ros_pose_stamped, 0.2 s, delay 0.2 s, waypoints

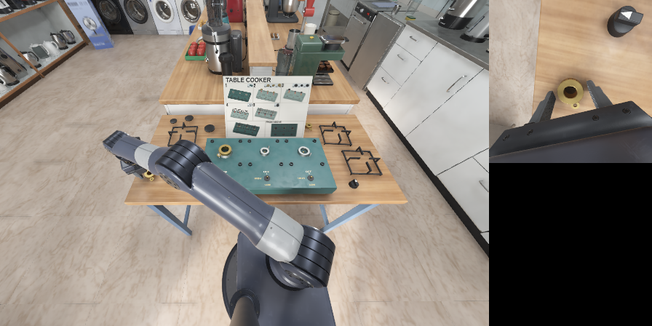R 403 586 21, 9 5 -99, 48 -88 0, 64. Base. Head 0 55. Camera 13 156 655, 57 0 -82, 0 -100 0
pose: {position: {x: 0.4027, y: 0.5857, z: 0.0209}, orientation: {x: -0.968, y: -0.246, z: -0.052, w: 0.014}}
gripper: {position: 0.0640}
base: {forward: 0.0000, left: 0.0000, turn_left: 0.000}
head: {pan: -0.002, tilt: 0.959}

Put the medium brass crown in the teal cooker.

pose: {position: {x: 0.4032, y: 0.5861, z: 0.0204}, orientation: {x: -0.969, y: -0.242, z: -0.048, w: 0.015}}
gripper: {position: 0.0257}
base: {forward: 0.0002, left: -0.0002, turn_left: 0.000}
head: {pan: 0.005, tilt: 0.942}
